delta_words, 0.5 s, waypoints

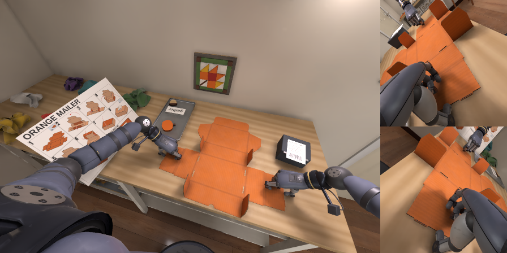R 365 665 244, -6 100 2, -94 -6 34, 32, tips 16 14 107, 16 78 108, 6 44 74, -10 40 66, -22 39 60. L -97 665 406, 6 100 -2, -94 6 33, 31, tips 16 -14 107, 16 -78 107, 6 -43 75, -10 -40 66, -22 -39 60. Base. Camera 664, 0 73 68, 100 0 0

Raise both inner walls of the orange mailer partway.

R left 7 up 24 away 2 tipaway 0 close 2t500502500m500500499r500500500l500500500 L right 7 up 24 near 2 tipaway 0 close 2t500498499i501500500m500500500r500499500l500500500 B500500500
